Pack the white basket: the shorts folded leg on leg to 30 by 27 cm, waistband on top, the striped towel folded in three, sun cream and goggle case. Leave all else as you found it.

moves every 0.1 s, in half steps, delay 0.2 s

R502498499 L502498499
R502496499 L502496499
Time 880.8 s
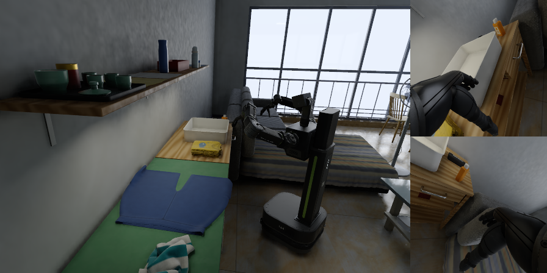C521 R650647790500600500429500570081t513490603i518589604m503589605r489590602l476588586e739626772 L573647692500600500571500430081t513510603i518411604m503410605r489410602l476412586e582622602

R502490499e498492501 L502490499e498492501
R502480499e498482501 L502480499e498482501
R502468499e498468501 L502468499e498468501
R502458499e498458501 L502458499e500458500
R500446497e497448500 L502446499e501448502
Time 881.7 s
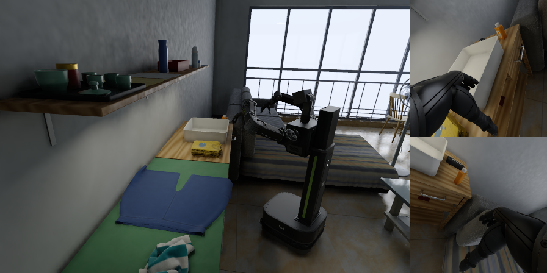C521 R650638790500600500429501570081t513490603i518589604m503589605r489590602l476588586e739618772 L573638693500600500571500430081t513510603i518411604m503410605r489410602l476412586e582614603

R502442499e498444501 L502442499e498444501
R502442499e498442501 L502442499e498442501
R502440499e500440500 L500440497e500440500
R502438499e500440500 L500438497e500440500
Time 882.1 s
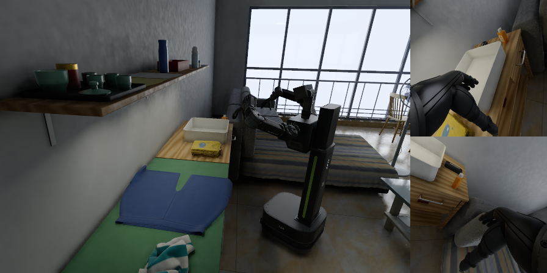C521 R650629790500600500429500570081t513490603i518589604m503589605r489590602l476588586e739609772 L573628693500600500571500430081t513510603i518411604m503410605r489410602l476412586e582605603

R502440499e500440500 L502440499e500440500
R502438499e498440501 L502438499e500440503
R502442499e498442501 L502442499e498440501
R502440499e498440501 L502440499e498440501
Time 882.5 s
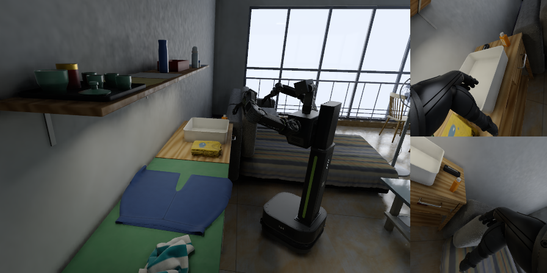C521 R650619790500600500429500570081t513490603i518589604m503589605r489590602l476588586e739600772 L573619692500600500571500430081t513510603i518411604m503410605r489410602l476412586e582595603

R502438499e498438501 L502438499e500438500
R502436499e497438500 L502436499e500438503
R502438499e497440500 L502438499e501440502
R502442499e498444501 L503442498e500444503
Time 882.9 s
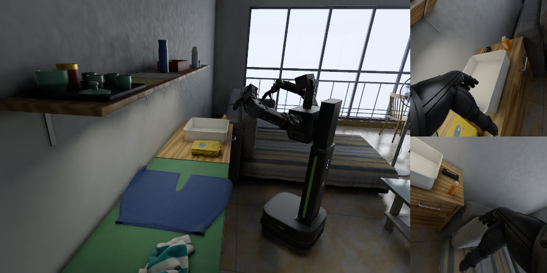C521 R650610790500600500429500570081t513490603i518589604m503589605r489590602l476588586e739590772 L573610693500600500571500430081t513510603i518411604m503410605r489410602l476412586e582586603

R502442499e498444501 L503442498e498444501
R503438498e498440501 L502438499e498440501
R503438498e500438500 L502438499e498438501
R503438498e500438500 L502438499e500438500
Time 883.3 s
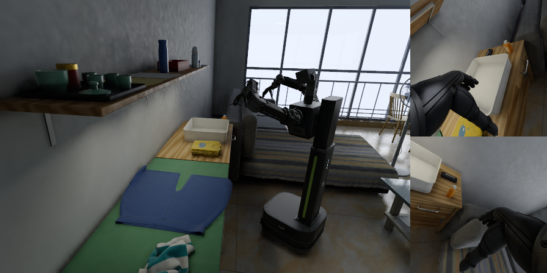C521 R650601790500600500429500570081t513490603i518589604m503589605r489590602l476588586e739581772 L573601693500600500571500430081t513510603i518411604m503410605r489410602l476412586e582577603

R502440499e497440500 L502440499e500440500
R500440497e497442500 L500442497e500442500
R500442497e497442500 L500442497e498444501
R500440497e497442500 L502440499e498442501
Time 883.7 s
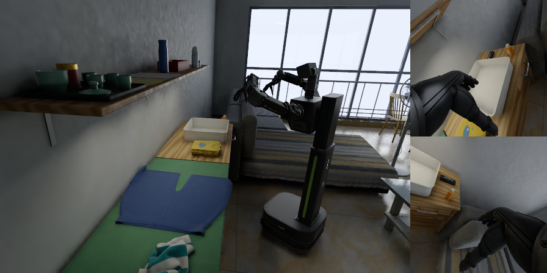C521 R650592790500600500429500570081t513490603i518589604m503589605r489590602l476588586e739572772 L573591693500600500571500430081t513510603i518411604m503410605r489410602l476412586e582567603

R502442499e498442501 L503442498e498442501
R502448499e501444502 L503448498e498442501
R502458499e501452502 L503458498e499450498
R502470499e501464502 L502470499e498464501
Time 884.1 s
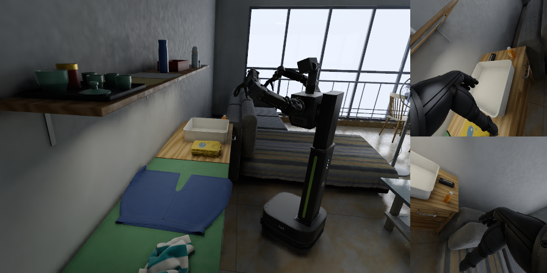C521 R650584790500600500429500570081t513490603i518589604m503589605r489590602l476588586e739563772 L573584693500600500571500430081t513510603i518411604m503410605r489410602l476412586e582559603

hold
hold
hold
hold
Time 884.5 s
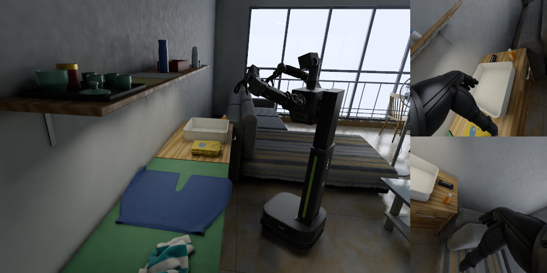C521 R650577790500600500429500570081t513490603i518589604m503589605r489590602l476588586e739556772 L573577692500600500571500430081t513510603i518411604m503410605r489410602l476412586e582552602

hold
B499504504
B497513512
R501496494 B494524522
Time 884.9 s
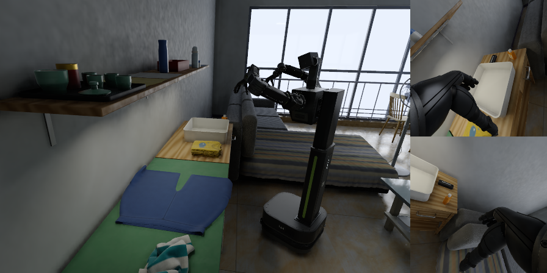C521 R650577790500600500429500570081t513490603i518589604m503589605r489590602l476588586e739556772 L573577693500600500571500430081t513510603i518411604m503410605r489410602l476412586e582552602

B491534532
B488542541
L497498490 B485550548
B482557554
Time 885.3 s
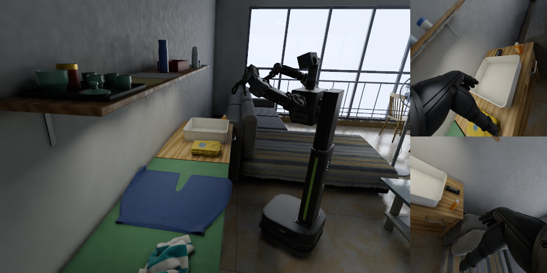C521 R636577778500600499424501565081t513490603i518589604m503589605r489590602l476588586e728556767 L565577675500600499576500435081t513510603i518411604m503410605r489410602l476412586e581552588

B481563559
B480566564
B479568566
B478568566
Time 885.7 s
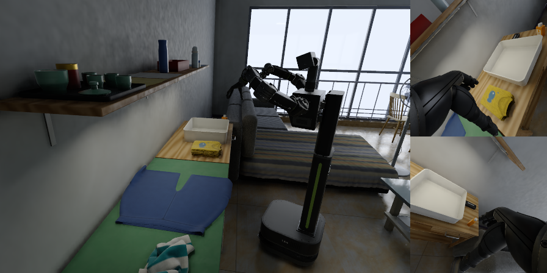C521 R606577744500600499415501552081t513490603i518589604m503589605r489590602l476588586e701556749 L552577631500600500585500448081t513510603i518411604m503410605r489410602l476412586e581552550

B479567564
B480564562
B482560558
B484555552
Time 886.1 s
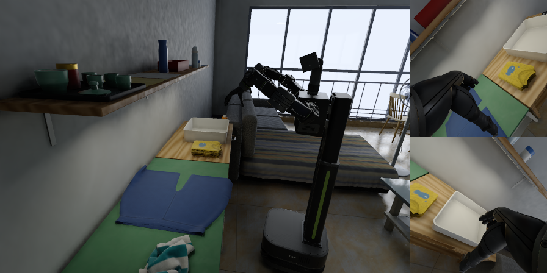C521 R578577698501600500407501536081t513490603i518589604m503589605r489590602l476588586e670556721 L546577577500600500593500464081t513510603i518411604m503410605r489410602l476412586e589552504

B486548545
B489539537
B492529528
B495519518
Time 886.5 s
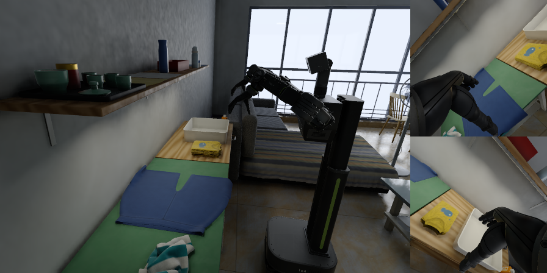C521 R562577659501600500402501522081t513490603i518589604m503589605r489590602l476588586e649556695 L548577536500600500598500478081t513510603i518411604m503410605r489410602l476412586e602552468

B497509508
hold
hold
hold
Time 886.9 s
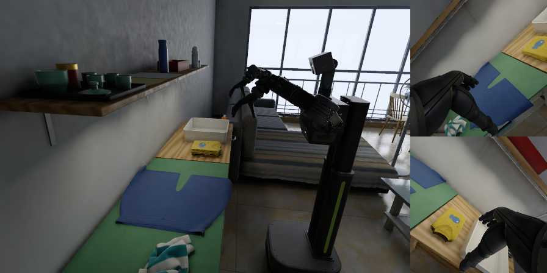C521 R559577647500600500402500517081t513490603i518589604m503589605r489590602l476588586e642556684 L550577523500600500598500483081t513510603i518411604m503410605r489410602l476412586e608552455

hold
hold
B500502500
B501507500
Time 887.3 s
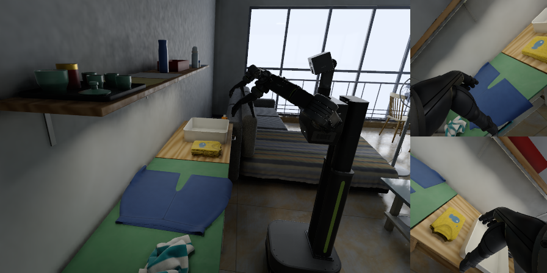C521 R559577648500600500402501517081t513490603i518589604m503589605r489590602l476588586e642556684 L550577524500600500598500482081t513510603i518411604m503410605r489410602l476412586e609552455

B503516500
B506525501
B508535501
B509543502
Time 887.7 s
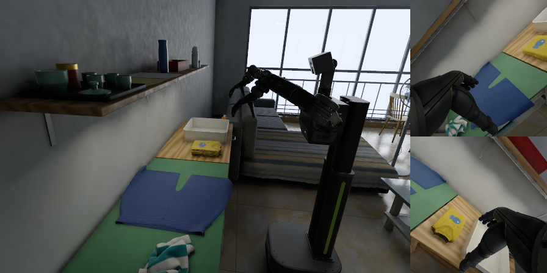C521 R558577646500600499402500518081t513490603i518589604m503589605r489590602l476588586e641556681 L549576521500600499598500482081t513510603i518411604m503410605r489410602l476412586e608552452

B510551502
B511557502
B513562501
B514566502
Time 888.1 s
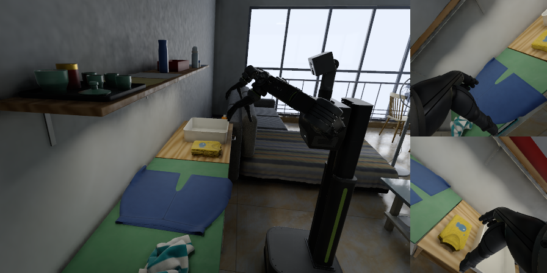C521 R550577627500600500401501517081t513490603i518589604m503589605r489590602l476588586e634556665 L542577502500600500599500483081t513510603i518411604m503410605r489410602l476412586e602552436

B514569502
B514571502
B514572502
B515571503
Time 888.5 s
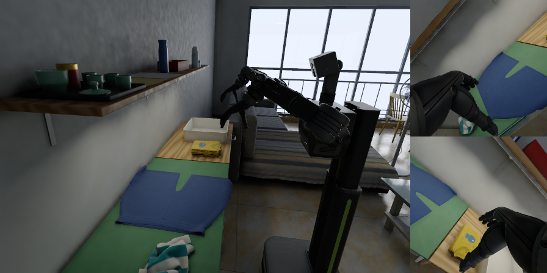C521 R539577600501600500401501517081t513490603i518589604m503589605r489590602l476588586e624556640 L532577476500600500599500483081t513510603i518411604m503410605r489410602l476412586e592552410

B514569503
B513565502
B512561501
B512555502
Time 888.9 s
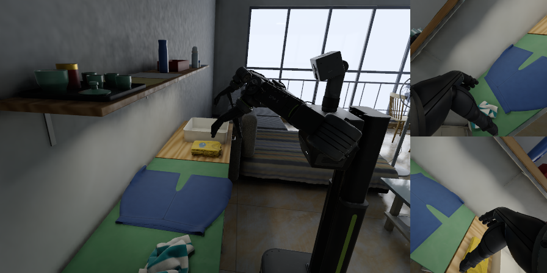C521 R528577571501600500401500516081t513490603i518589604m503589605r489590602l476588586e613556612 L522577447500600500599500484081t513510603i518411604m503410605r489410602l476412586e583552382

B510549502
B508541501
B507533501
B505523501
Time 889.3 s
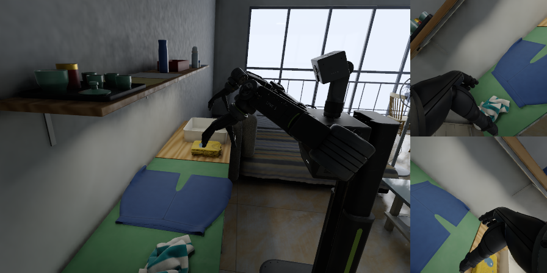C521 R520577550501600500401501515081t513490603i518589604m503589605r489590602l476588586e604556590 L514577425500600500599500485081t513510603i518411604m503410605r489410602l476412586e575552360

B503514501
hold
hold
hold
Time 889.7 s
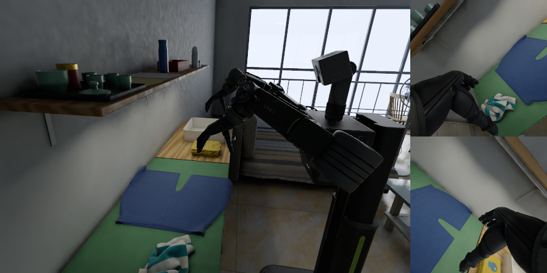C521 R517577541501600500401501515081t513490603i518589604m503589605r489590602l476588586e600556580 L511577417500600500599500485081t513510603i518411604m503410605r489410602l476412586e571552350

hold
hold
R503514498e504500502 L502510499t500499500i500501500m500501500r500501500l500501500
R507530499e514496504 L502522503t500494501i500506501m500507500r500507500l500505503
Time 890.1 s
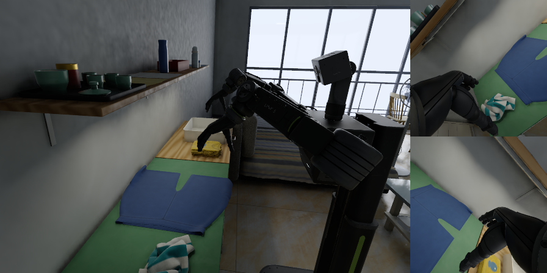C521 R517577542500600500401500515081t513490603i518589604m503589605r489590602l476588586e600556579 L511577417500600500599500485081t513510603i518411604m503410605r489410602l476412586e571552349

R514556502501500502500e523500510 L502538509t500489501i500511501m500512500r500512500l500508504e497504500
R517576502500500503500e527510515 L501552514t500485501i500514501m500512500r500512500e494508499
R522596503501500504500e528528519 L500566516t500487500i500512500m500512500r500512500l501507503e491512502
R526608500501500507500e530542522 L498578520t500489500i500511500m500512500r500511500l501508502e484518502
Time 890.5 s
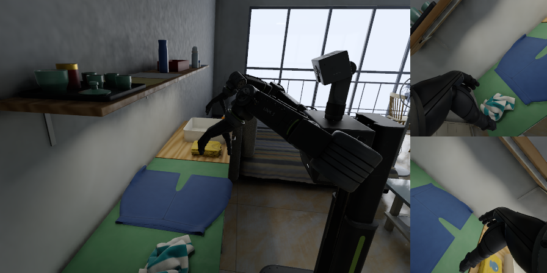C521 R518582542500600500401500515081t513490603i518589604m503589605r489590602l476588586e601556580 L511580418500600500599500485070t513502604i518420605m503419605r490419602l476418589e571552349

R530614499502500509500e531550524 L496586521t500488500i500505500m500505500r500507500l500509502e481520505
R533616500501500512500 L496588524t500498500i500501500r500501500l500504501e476520509
R536618497500500513500 L496590524t500496500i500503500m500502500r500502500l500504500e475520510
R539618497501500514500 L494592525t501482496i500511498m500507499e471522512
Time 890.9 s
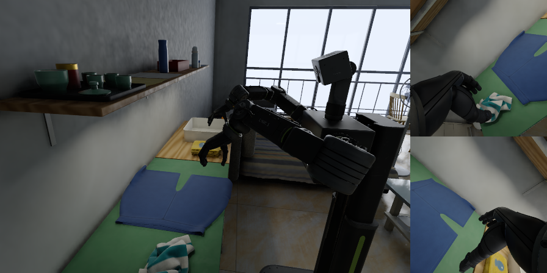C521 R521599542496600501401496515081t513490603i518589604m503590605r489590602l476588586e606561583 L510592421500600500599500485044t513487605i518431606m503430605r490431602l477428592e569555350

R540616496501500514500 L494594525t500501500i500501500m500502500l500501500e468522518
R540614496502500516500 L493594526i500498500l499500500e465524520
R543616497502500519500 L492596529m500498500e461524525
R546618497503500520500 L491598530l500501500e458528531
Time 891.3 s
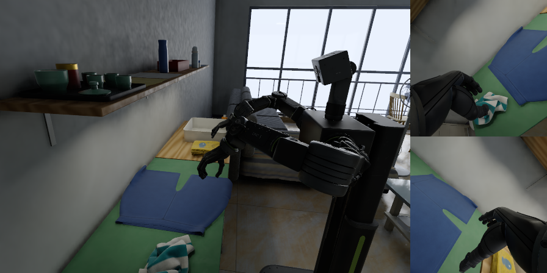C521 R526617542489599502402489516081t513490603i518589604m503590605r489590602l476588586e612569587 L509607425500600500599500485033t513481604i518436605m503434605r490432602l477430592e565558352

R553620496503500523500 L490602533e454530536
R559622494504498528500 L488604537e451534541
R565622492505498532500 L485608540e449538545
R568622492506498536500e523562500 L484608541e449544548
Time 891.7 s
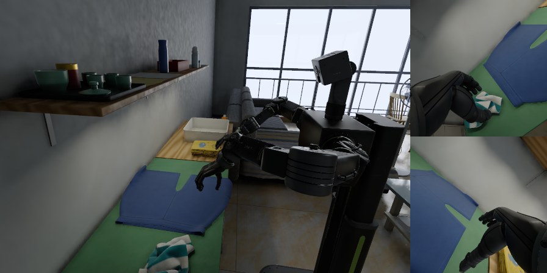C521 R533636542478597504404478516081t513490603i518589604m503590605r489590602l476588586e617577588 L507622430500600499599499485043t513489605i518433605m503433605r490432602l477431592e559562356

R568616492507498541500 L483608539e452548548
R565610492506498543500 L483604536e456550547
R555598490506498543500e483570488 L486598531e463550547
R544588488503498543500e476578483 L488590527501500502500e469550542
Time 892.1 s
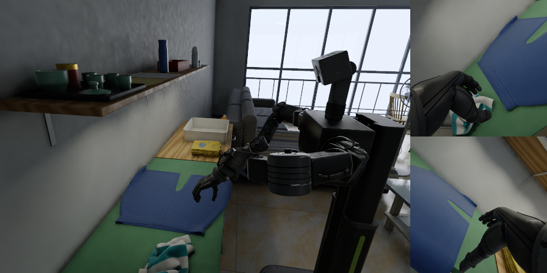C521 R542654542460591508410459514081t513490603i518589604m503590605r489590602l476588586e620586588 L504639436501600499599499485043t513489605i518433605m503433605r490432602l477431592e551568363

R534576488505498542500e480582480 L492582522e477548539
R529570492505498542500e479582476 L494576518e479546532
R524564491505498542500e485586471 L495570517e482544529
R521560491505498542500e511596466 L496566514e485542530
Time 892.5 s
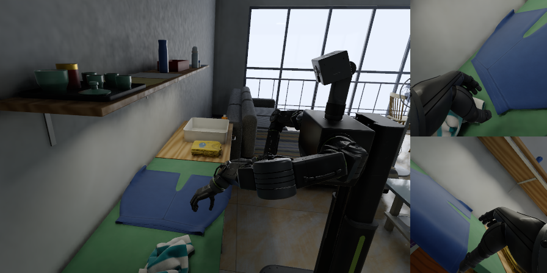C521 R548668541440580510421439512081t513490603i518589604m503590605r489590602l476588586e618597586 L502653441501600500599499485043t513489605i518433605m503433605r490432602l477431592e546575370

R518554491506500543500e540604461 L497562512e488540527
R519550495506500543500e564606455 L497560510e490538526
R517542499507502541500e571598452 L499552508
R516536500506502536500e568584451 L499544506
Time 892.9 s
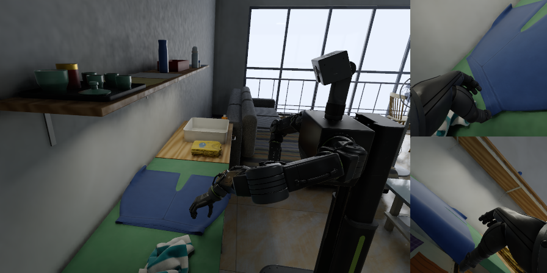C521 R550677540424563511437423510081t513490603i518589604m503590605r489590602l476588586e618612582 L501664443500600500599500485043t513489605i518433605m503433605r490432602l477431592e543582375

R511526501506502531500e554568455 L500534503
R510518500504502525500e542550462 L500524500
Re526532475 L502514499
R504504499502500509500
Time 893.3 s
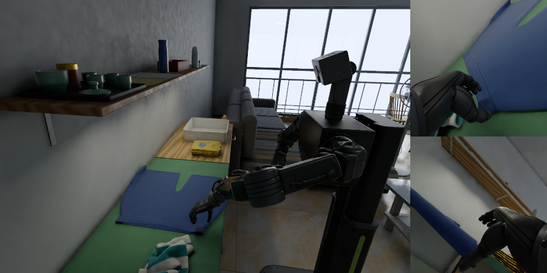C521 R551681540413547514454412507081t513490603i518589604m503590605r489590602l476588586e628625574 L501671444500600500599500485043t513489605i518433605m503433605r490432602l477431592e542587378

hold
hold
hold
hold
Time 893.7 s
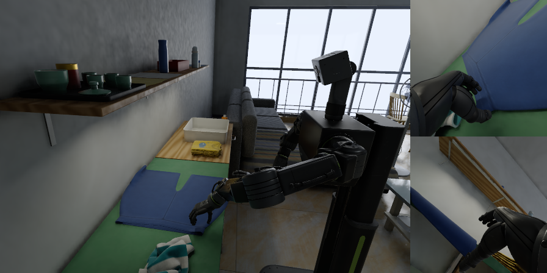C521 R552682540411542514458409506081t513490603i518589604m503590605r489590602l476588586e631629571 L501672444500600500599500485043t513489605i518433605m503433605r490432602l477431592e542588378

hold
hold
R503498498
L503498498
hold
R502498499
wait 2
R496502501 L502504499
R490506503e502508493 L502512496
R478510507e503514488 L505522493
R466514509e504520482 L505530491
